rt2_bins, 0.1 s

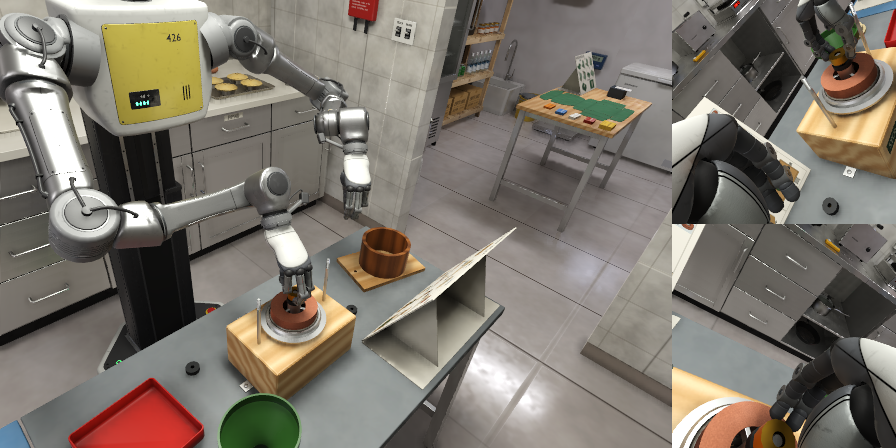R 599 18 216, 0 0 -100, 97 -25 0, 35, tips 14 25 134, 26 76 135, 7 76 135, -11 43 71. L 499 296 265, 0 0 -100, -82 57 0, 25, tips 15 -30 134, 25 -71 135, 7 -71 135, -11 -44 71. Base. Camera 1099 -467 865, -53 64 -56, 72 69 10

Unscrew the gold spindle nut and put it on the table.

0 128 128 128 128 128 129 190 128 128 128 128 128 128 128 127 128 128 128 128 128 128 128 128 128 128 192 128 128 128 128 128 128 128 128 128 128 128 128 128 128 128
